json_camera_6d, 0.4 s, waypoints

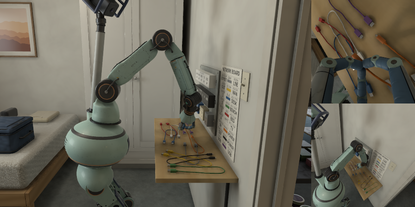R 176 152 1428, -9 69 72, 23 71 -66, 1, tips 0 -9 129, 8 2 133, -9 1 133. Base. Camera 1344, 1 -97 -23
{"arm": {"position": [0.176, 0.152, 1.428], "rotation": [0.970, -0.102, 0.223, 0.227, 0.715, -0.662], "gripper": 0.001, "thumb": [0.000, -0.009, 0.129], "index": [0.008, 0.002, 0.133], "middle": [-0.009, 0.001, 0.133]}, "base": [0.000, 0.000, 0.000]}

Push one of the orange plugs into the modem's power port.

{"arm": {"position": [0.157, 0.087, 1.392], "rotation": [0.723, -0.302, 0.621, 0.658, 0.575, -0.486], "gripper": 0.000, "thumb": [0.000, -0.001, 0.125], "index": [-0.010, -0.006, 0.119], "middle": [0.009, -0.006, 0.119]}, "base": [0.000, 0.000, 0.000]}
